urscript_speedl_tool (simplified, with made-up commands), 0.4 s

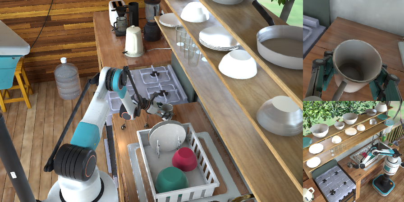R 104 1275 1484, 79 56 25, 30 0 -95, 69. Camera 1334, 0 62 78, 100 0 0

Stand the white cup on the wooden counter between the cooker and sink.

speedl(in_tool([-0.019, -0.001, 0.012, 0.00, 0.00, 0.00]), a=5)
rq_move(129)
